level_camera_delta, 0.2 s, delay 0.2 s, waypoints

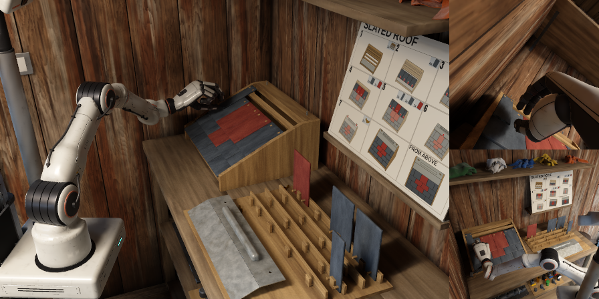R -64 748 1881, 81 51 30, 47 -86 20, 19, tips 21 46 176, 34 86 178, 9 86 178, -14 57 90, -31 56 82. Base. Camera 928, -2 46 89, 100 4 0

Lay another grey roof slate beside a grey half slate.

R551480413491500515499t500500500i500500500m500500500r500500503l501499502 B500500500
